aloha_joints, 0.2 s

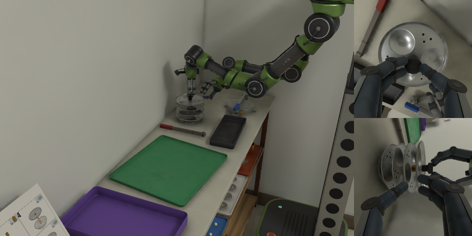R joints -4 15 81 31 -80 -65, 632 -3 115, 37 89 -26, 10 24 97, 16, tips 0 -17 146, 12 16 146, -12 16 147. L joints -6 31 79 30 -84 131, 677 101 157, 0 1 -100, 51 -86 -1, 20, tips 0 20 146, 12 -18 147, -12 -18 146. Torso joints 708. Base. Camera -5 1887 964, 35 -82 -45, -92 -40 2
[-0.110, 0.546, 1.378, 0.530, -1.471, 2.286, 0.16, 0.000, 0.020, 0.146, 0.012, -0.018, 0.147, -0.012, -0.018, 0.146, -0.074, 0.255, 1.413, 0.547, -1.392, -1.128, 0.12, 0.000, -0.017, 0.146, 0.012, 0.016, 0.146, -0.012, 0.016, 0.147, 0.708, 0.000, 0.000, 0.000]

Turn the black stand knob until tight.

[-0.083, 0.671, 1.150, 0.719, -1.791, 1.698, 0.15, 0.000, 0.018, 0.146, 0.012, -0.018, 0.147, -0.012, -0.017, 0.146, -0.074, 0.256, 1.414, 0.546, -1.394, -1.127, 0.13, 0.000, -0.017, 0.146, 0.012, 0.016, 0.147, -0.012, 0.017, 0.147, 0.708, 0.000, 0.000, 0.000]
